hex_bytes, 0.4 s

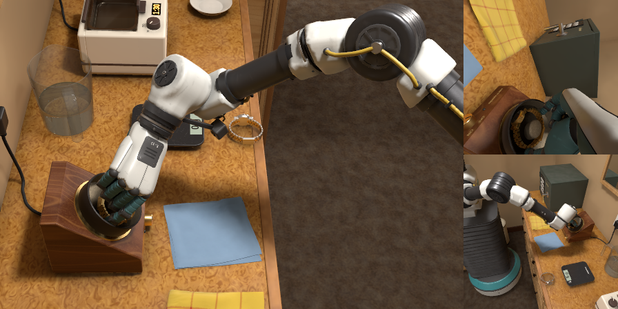R -141 795 617, -61 79 -3, 5 0 -100, 40, tips 15 9 124, 15 84 126, 6 43 74, -10 40 66, -22 39 60. Camera 917, 5 74 67, 100 -7 0

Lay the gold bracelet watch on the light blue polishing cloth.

85080781180080080094C800800800800800800800800800800800800800800800
